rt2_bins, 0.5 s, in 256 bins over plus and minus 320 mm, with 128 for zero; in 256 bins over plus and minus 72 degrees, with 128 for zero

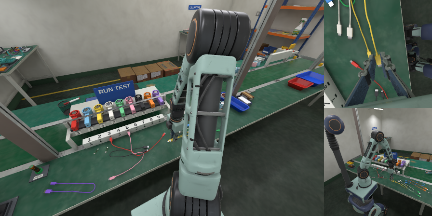R 357 -152 72, 1 0 -100, -100 0 -1, 15. Base. Camera -4 99 717, 67 -32 -67, -43 -90 0

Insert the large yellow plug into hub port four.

0 135 126 180 128 128 113 242 128 128 128
